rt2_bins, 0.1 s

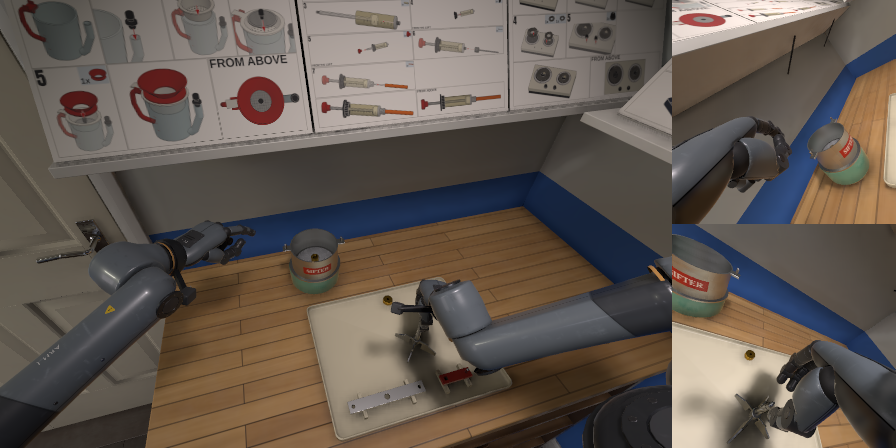R 451 -339 132, 1 1 -100, 85 -53 0, 32, tips 17 22 124, 26 71 125, 6 71 125, -13 41 67. L 655 29 249, 31 -30 -90, -63 65 -43, 0, tips 35 -77 94, 29 -110 121, 6 -40 65, -13 -37 60. Base. Camera 148 -28 741, 71 -25 -66, -33 -94 0

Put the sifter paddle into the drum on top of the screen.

0 128 128 128 128 128 128 170 128 128 128 128 128 128 128 128 128 128 128 128 128 128 128 128 128 128 255 128 128 128 128 128 128 128 128 128 128 128 128 128 128 128
